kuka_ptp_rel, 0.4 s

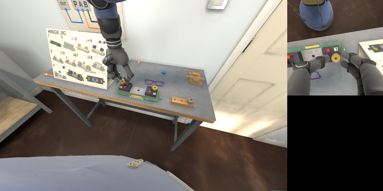R joints 129 -7 -97 108 -66 32 125, 473 298 87, 1 0 -100, 10 99 0, 32, tips 0 -28 177, 15 27 178, -15 27 178. Torso joints 462. Base. Camera 127 29 426, 61 25 -75, 38 -93 0

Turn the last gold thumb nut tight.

PTP_REL {A1 4.19, A2 -0.52, A3 -4.04, A4 0.38, A5 6.49, A6 2.28, A7 -40.83}
GRIP(32.6)
